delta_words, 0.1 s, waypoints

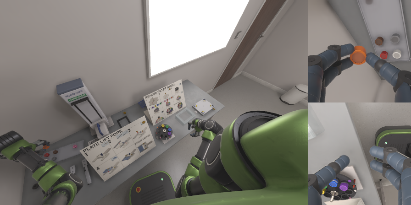R 291 762 345, -11 99 5, 36 9 -93, 30, tips 0 -24 146, 12 23 146, -12 23 146. L -709 698 203, -16 87 46, -15 44 -89, 16, tips 0 17 145, 12 -16 147, -12 -16 147. Base. Camera 1678, 0 77 64, 100 0 0

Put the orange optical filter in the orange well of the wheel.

R right 0 tipaway 0 open 1t500500500i500500500m500499500 L right 86 up 62 away 22 tipnear 4 cw 36 tipleft 8 close 15t500492497i500506498m500507498 B500500500
